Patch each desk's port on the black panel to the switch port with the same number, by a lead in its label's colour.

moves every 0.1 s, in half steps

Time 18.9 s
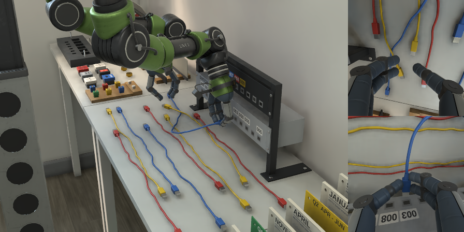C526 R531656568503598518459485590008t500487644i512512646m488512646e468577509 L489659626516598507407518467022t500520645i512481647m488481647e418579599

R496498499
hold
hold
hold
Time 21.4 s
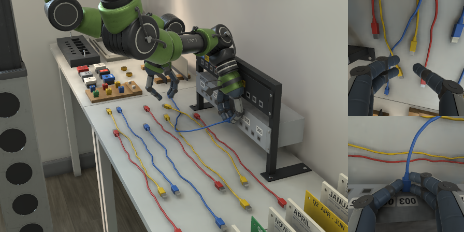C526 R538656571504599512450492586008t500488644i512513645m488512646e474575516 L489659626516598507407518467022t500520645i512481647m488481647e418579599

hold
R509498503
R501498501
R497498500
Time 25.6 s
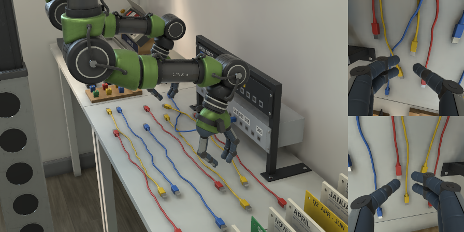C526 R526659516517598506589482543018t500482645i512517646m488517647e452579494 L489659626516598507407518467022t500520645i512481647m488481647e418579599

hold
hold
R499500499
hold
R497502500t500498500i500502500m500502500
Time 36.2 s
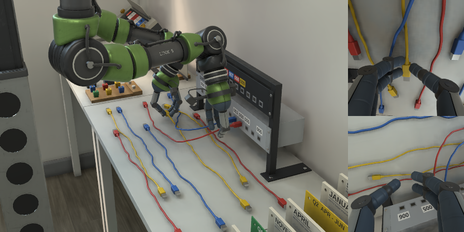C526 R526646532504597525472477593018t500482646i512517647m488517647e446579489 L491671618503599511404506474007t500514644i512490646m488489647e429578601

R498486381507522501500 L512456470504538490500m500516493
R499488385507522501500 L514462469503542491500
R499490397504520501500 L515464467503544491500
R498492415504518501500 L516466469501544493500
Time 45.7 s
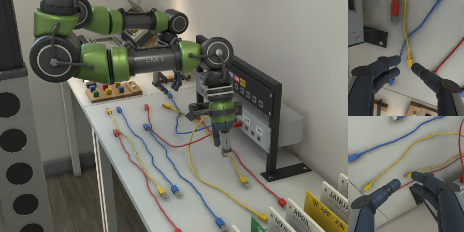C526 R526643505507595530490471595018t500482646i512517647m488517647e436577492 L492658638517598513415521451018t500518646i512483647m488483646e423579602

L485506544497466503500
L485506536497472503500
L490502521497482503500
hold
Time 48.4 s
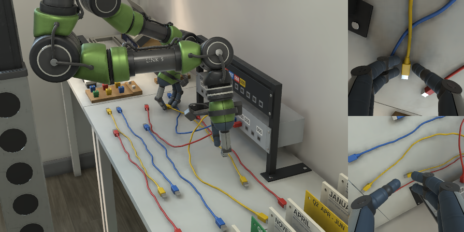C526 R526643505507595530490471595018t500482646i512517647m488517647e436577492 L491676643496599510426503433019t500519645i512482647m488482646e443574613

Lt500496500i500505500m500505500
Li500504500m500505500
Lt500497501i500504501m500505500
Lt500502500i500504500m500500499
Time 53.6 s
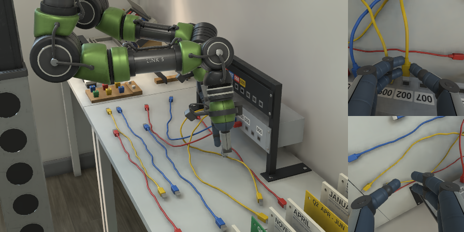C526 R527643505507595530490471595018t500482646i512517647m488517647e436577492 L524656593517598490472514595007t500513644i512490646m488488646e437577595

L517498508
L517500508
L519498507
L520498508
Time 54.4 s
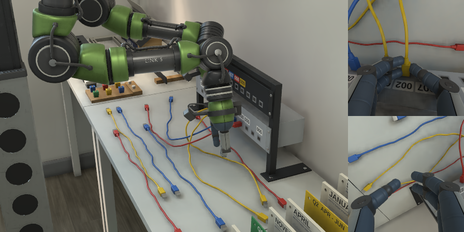C526 R526643505507595530490471595018t500482646i512517647m488517647e436577492 L529656595517598490473514595007t500513644i512489646m488488646e442575595

hold
hold
L510498504
L504498501
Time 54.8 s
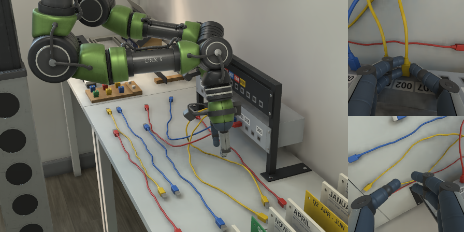C526 R526643505507595530490471595018t500482646i512517647m488517647e436577492 L529656595517598490473514595007t500513644i512489646m488488646e442575595

L499498499
L494500497
L494500497
hold
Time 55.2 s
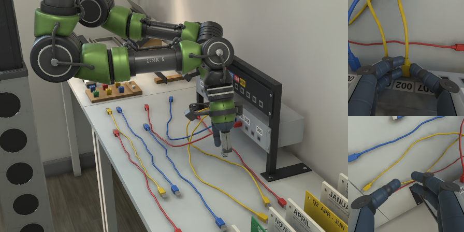C526 R527643505507595530490471595018t500482646i512517647m488517647e436577492 L528656595518598491473514595007t500513644i512490646m488488646e441576595

hold
hold
hold
hold
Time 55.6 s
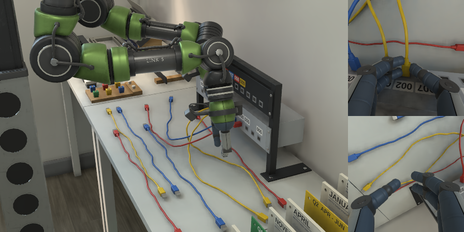C526 R526643505507595530490471595018t500482646i512517647m488517647e436577492 L528656595518598491473514595007t500513644i512490646m488488646e441576595

hold
hold
hold
hold
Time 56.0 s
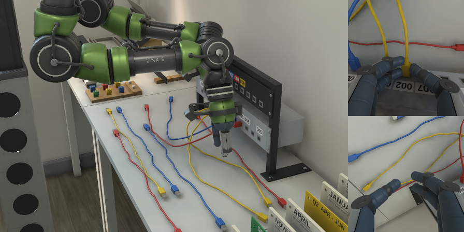C526 R526643505507595530490471595018t500482646i512517647m488517647e435577492 L528656595518598491473514595007t500513644i512490646m488488646e440576595

hold
hold
hold
hold
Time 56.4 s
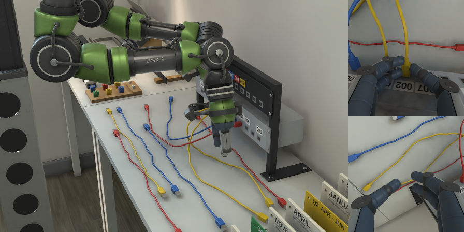C526 R526643505507595530490471595018t500482646i512517647m488517647e435577492 L528656595518598491473514595007t500513644i512490646m488488646e440576595

hold
hold
hold
hold
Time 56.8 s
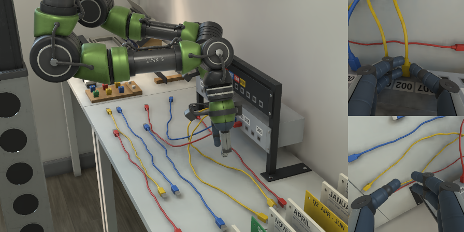C526 R526643505507595530490471595018t500482646i512517647m488517647e435577492 L528656595518598491473514595007t500513644i512490646m488488646e440576595

hold
hold
hold
hold
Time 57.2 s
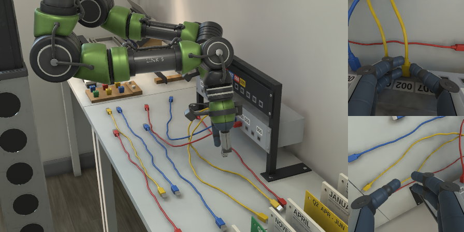C526 R526643505507595530490471595018t500482646i512517647m488517647e435577492 L528656595518598491473514595007t500513644i512490646m488488646e440576595

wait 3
Lt500485494i500512495m500513495
L497500500t500492497i500506497m500507497
Lt500501500i500498500m500499499
L496496499t500505502i500494501m500495501
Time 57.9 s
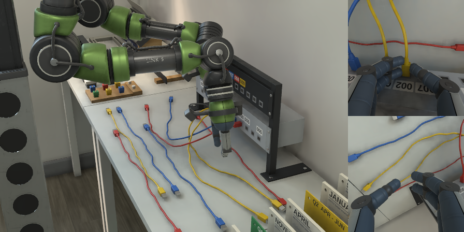C526 R526643505507595530490471595018t500482646i512517647m488517647e435577492 L528656595518598491473514595008t500513644i512489646m488488646e441576595

L487478496i500493501
L472458495500496500500t500504502m500496501
L436456497501488499500t500502500i500498500m500498500
L402466503500478497500
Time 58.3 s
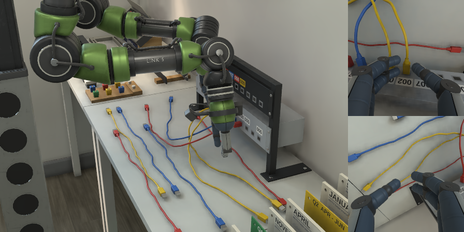C526 R527643505507595530490471595018t500482646i512517647m488517647e435577492 L524650594518598491470514594019t500519646i512483647m488483647e435577595

L380480515501470496500t500500499
L375486526501468496500t500499500
L378490538501468496500
L383490546501468496500
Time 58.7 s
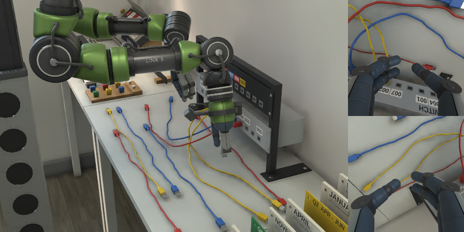C526 R526643505507595530490471595018t500482646i512517647m488517647e435577492 L505647597522598495455514588019t500518645i512483646m488483647e414579599

L389490552503468497500
L392492552503468497500
L392492552503468497500
L391492553503468497500
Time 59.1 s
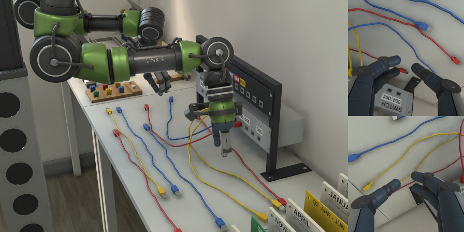C526 R526643505507595530490471595018t500482646i512517647m488517647e436577492 L483646607525597502437515576018t500518646i512483646m488483647e395577600

L391490553503468497500
L391490553504470499500
L391492553504470499500
L395492551504470499500
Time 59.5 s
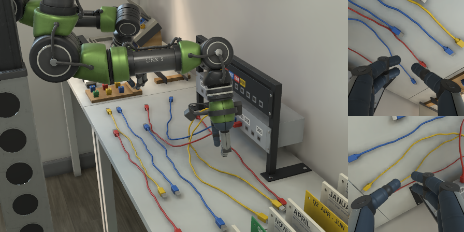C526 R526643505507595530490471595018t500482646i512517647m488517647e436577492 L463644617525596508424515563018t500518646i512483646m488483647e378571596

L403492546504472499500
L420492537504476499500
L450496524
hold
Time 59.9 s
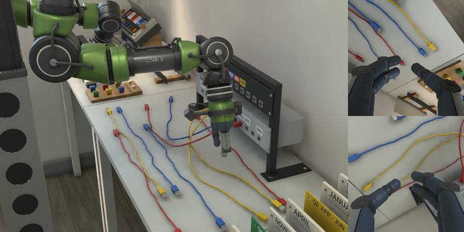C526 R526643505507595530490471595018t500482646i512517647m488517647e436577492 L448643624525596514415515551018t500518646i512483646m488483647e369566585

L496500504500498500500
hold
hold
R506504503496508496500
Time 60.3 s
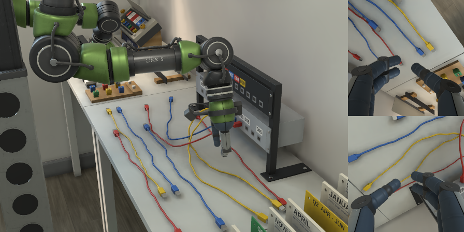C526 R526643505507595530490471595018t500482646i512517647m488517647e436577492 L447643625525596514415515551018t500518646i512483646m488483647e369565584

R511510505490518493500
R517516508487526490500
R520518511483530489500
R521520512483532489500
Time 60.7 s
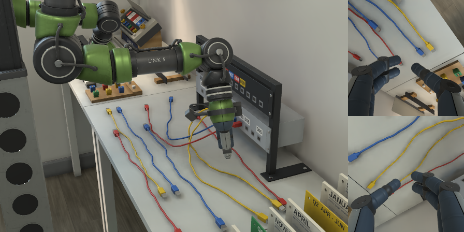C526 R529645506516596521502478598018t500482646i512517647m488517647e438577491 L447643625525596514415514551018t500518646i512483646m488483647e369565584

R523520511481532490500
R523520511480532492500
R523520511480534492500
R521518512480534492500
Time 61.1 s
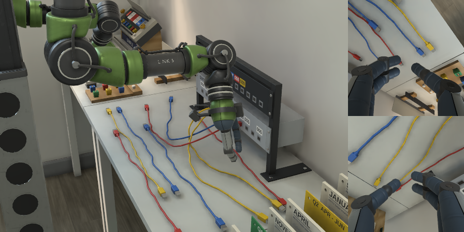C526 R533649508524597505521490597018t500482646i512517647m488517647e445578491 L447643625525596514415514551018t500518646i512483646m488483647e369565584

R521518512481532493500
R519516510483528497500
R517514508486524497500
R510508504
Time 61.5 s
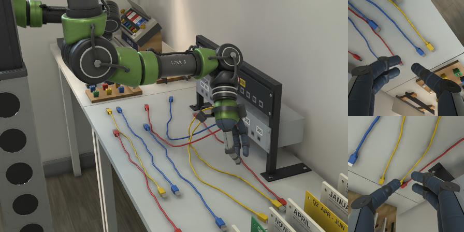C526 R537652509527596491537498593018t500482646i512517647m488517647e454579494 L447643625525596514415514551018t500518646i512483646m488483647e369565584

R504504501496508499500
hold
hold
hold
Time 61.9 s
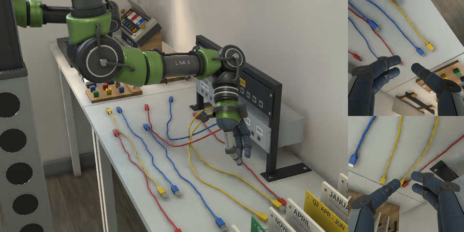C526 R538653510527595487542501591018t500482646i512517647m488517647e455579495 L448643625525596514415514551018t500518646i512483646m488483647e369565584

R492502528506494497500t500498500i500502500m500502500
R487504557508486494500
R480506581511480491500
R478506592514478491500
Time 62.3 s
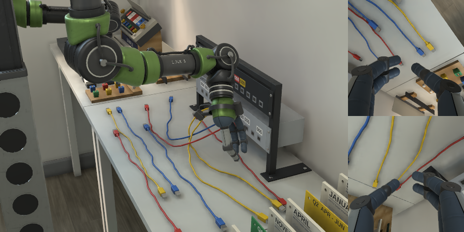C526 R537653516529595491537497593021t500481646i512519647m488518647e454579494 L448643625524596514415514551018t500518646i512483646m488483647e369565584

R475506598514478491500
R476506599515478493500
R476508599517476491500
R476508599517476491500
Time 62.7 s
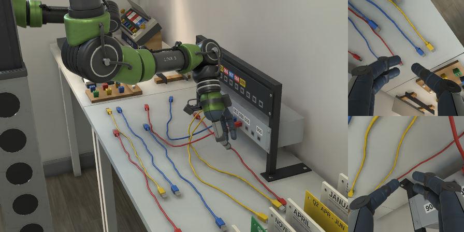C526 R532655536536593505522486597022t500480646i512519647m488519647e454579494 L447643625525596514415514551018t500518646i512483646m488483647e369565584

R478508598517476491500
R479506599515476493500
R479506599517476494500
R479506599517476494500
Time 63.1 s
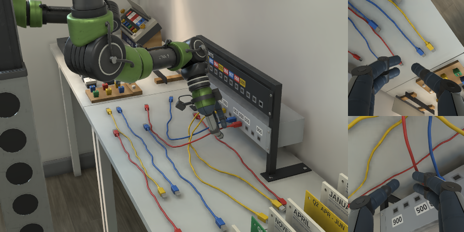C526 R528656555538590520507476597022t500480646i512519647m488519647e456579495 L447643625525596514415514551018t500518646i512483646m488483647e369565584

R478508598517476494500
R478508598517476494500
R478508601517476494500i500501500
R478506601517474497500
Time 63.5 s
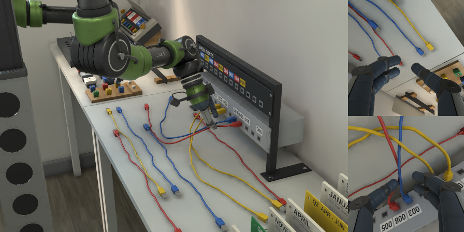C526 R525657570538587532493468594023t500479646i512518647m488519647e459579500 L448643625525596514415514551018t500518646i512483646m488483647e369565584

R478506601517474497500t500502499
R479506602517474497500
R476508605517474497500t500503499
R474508611518474498500t500503499i500509503m500518507
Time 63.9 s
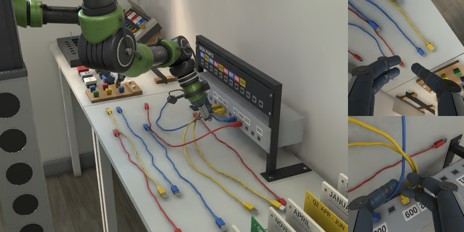C526 R522659589534581547477459588006t500479646i512509643m488494635e461578506 L448643624524596514415514551018t500518646i512483646m488483647e369565584

R471510619518472498500i500514505m500532514
R477512616517474497500t500504499i500515505m500528511
R484524612513478498500i500513504m500542518
R491536605511484500500i500509502m500558526
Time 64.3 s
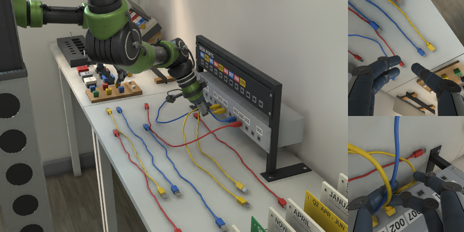C526 R519661603529576558465452581002t500479645i512522648m488474616e464577514 L448643623524596514415514551018t500518646i512483646m488483647e369565584

R499548596i500503500m500573533
R502554590t500504500i500496499m500586539
R499498504499500501500t500506500i500493498m500593544 B500500500
Ri500493499m500595549
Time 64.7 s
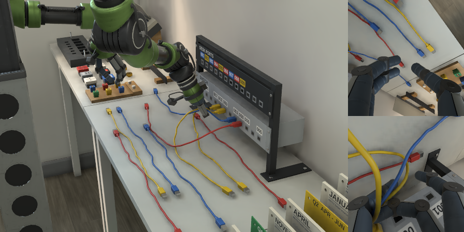C526 R519664608528576558463453580000t500478645i512522648m488466598e467575522 L447642623525596514415514551018t500518646i512483646m488483647e369565583

R497494497t500507499i500496499
R497506514504500501500
Rt500503499
R498508523
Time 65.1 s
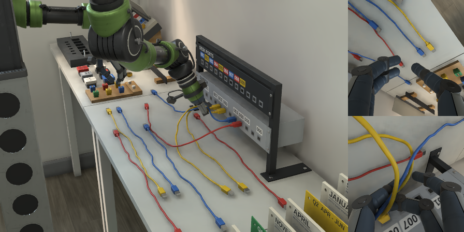C526 R519662605529577557464454581000t500483646i512518647m488470610e465577516 L448643624525596514415514551018t500518646i512483646m488483647e369565584

R498506523t500501499
R499506524
Rt500500499
R499508527t500499500
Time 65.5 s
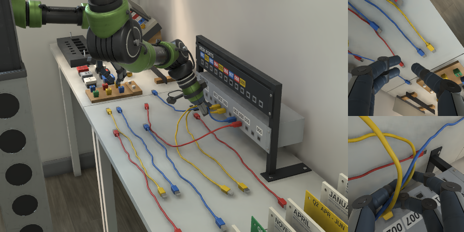C526 R519662603529577557464454581000t500484645i512518647m488475614e465577515 L448642623525596514415514551018t500518646i512483646m488483647e369565584

R499506524
R499506524t500498500
R499506524t500498500
R500506525t500497500
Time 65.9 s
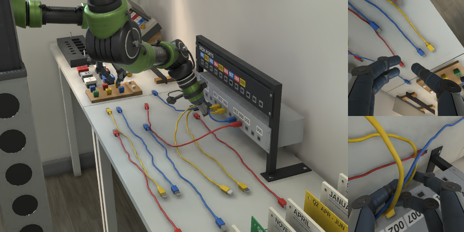C526 R519661602530577557464454581000t500483645i512518647m488478618e464577514 L448643623525596514415514551018t500518646i512483646m488483647e369565584

hold
Rt500497500
Rm500575530
Rm500576529
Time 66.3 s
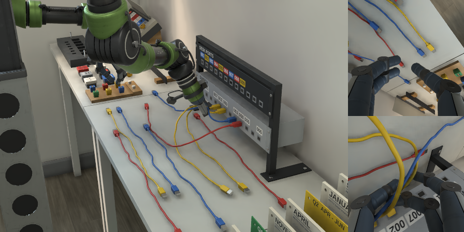C526 R520661602530577557465453581000t500482645i512518647m488478619e464577513 L448643623525596514415514551018t500518646i512483646m488483647e369565584

Rt500498500
Rt500498500
Rm500582529
Rm500580529
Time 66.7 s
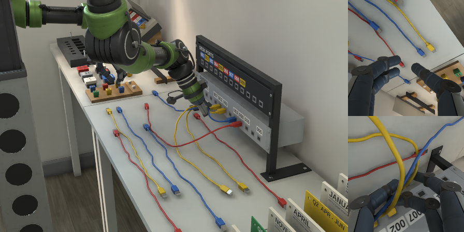C526 R520661602530577557465453581000t500481645i512518647m488479620e464577513 L448642623525596514415514551018t500518646i512483646m488483647e369565584

hold
hold
R498502528t500491500i500506500m500584526
R495494526t500490500m500579527
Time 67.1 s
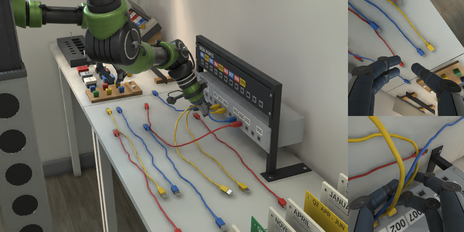C526 R520661602530577557465453581002t500480645i512519647m488480620e464577513 L448643623525596514415514551018t500518646i512483646m488483647e369565584

R495488523t500489500
R495484523m500579524
R492480523m500578523
R489476523m500578521
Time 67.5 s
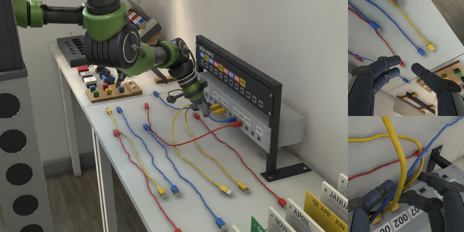C526 R519659599529577557465453581017t500470645i512524647m488486626e463578510 L448643623524596514415514551018t500518646i512483646m488483647e369565584

R488472521t500501500
R485468519m500576518
R483466517t500502500m500576516
R482466519t500503500m500577515
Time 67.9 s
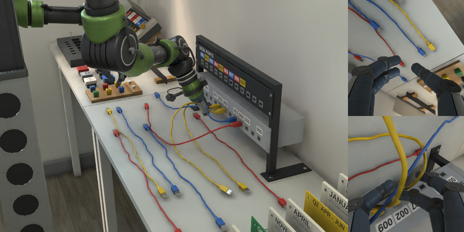C526 R519657597528577557465452581019t500471645i512524647m488491632e461579506 L449643624524596514415514551018t500518646i512483646m488483647e369565584

R483470520m500576513
Rt500503501m500576512
hold
Ri500499500m500574510
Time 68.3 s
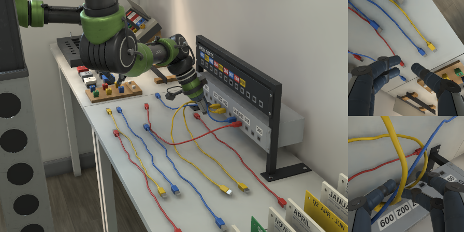C526 R519656596528577557466453581018t500474646i512525647m488494636e461579505 L449643624524596514415514551018t500518646i512483646m488483647e369565584

Rt500501500
hold
hold
Rt500501499
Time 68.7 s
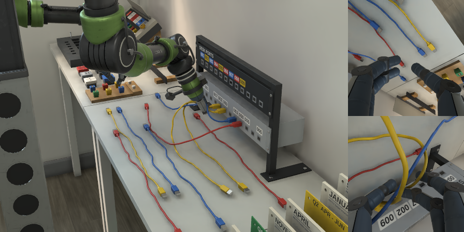C526 R519656596528577557466453581018t500475646i512524647m488495636e461579505 L448643624524596514415514551018t500518646i512483646m488483647e369565584

hold
hold
Ri500499500
hold
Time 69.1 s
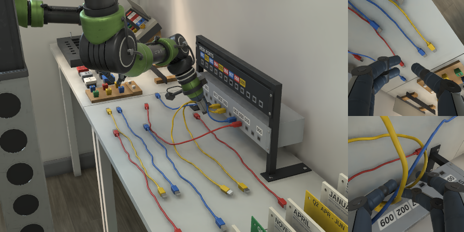C526 R518656596528577557466453581017t500476645i512524647m488495636e461579505 L448643624524596514415514551018t500518646i512483646m488483647e369565584

hold
Rt500499500
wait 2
Ri500498499
hold
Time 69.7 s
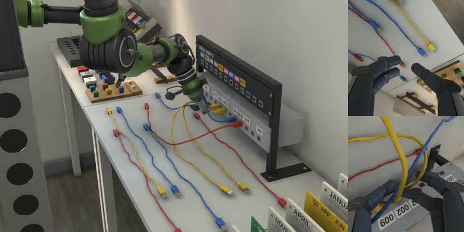C526 R518656596528577557466453581017t500475645i512523646m488495636e461579505 L448643624524596514415514551018t500518646i512483646m488483647e369565584

hold
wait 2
R485474530t500495500i500505500m500578506
R484470529t500484499i500515500m500584503
R482466530t500476499i500524500m500585503
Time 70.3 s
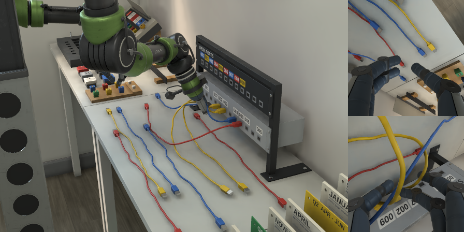C526 R518655596528577557466453581029t500467645i512531646m488495636e461579505 L449643624524596514415514551018t500518646i512483646m488483647e369565584

R482464530t500476498i500524499
R482460530t500481498i500511500
R479454530503494497500i500501500
R479448530499494499500t500495500i500496501
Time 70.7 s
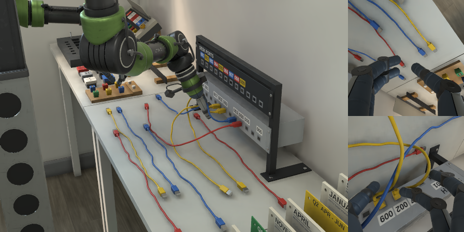C526 R518654596528578555466454582058t500446643i512546646m488496638e460579504 L449643624524596514415514551018t500518646i512483646m488483647e369565584

R477442530496496499500t500500501
R475436532496496499500t500503501i500498500
R474430530496494499500t500505501
R497526475494502500500t500514502i500495500m500522496
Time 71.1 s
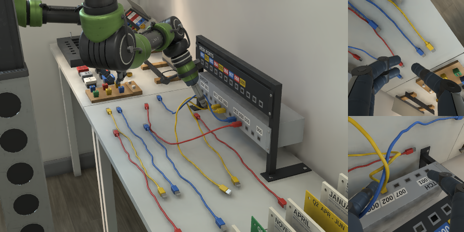C526 R514645600526581553465457583094t500446644i512543647m488572643e461578506 L447643625525596514415515550018t500518646i512483646m488483647e368565584

Rt500515501m500478501 L500500500
R518546473500504500500t500514500m500468504
Rt500509500m500477502
hold
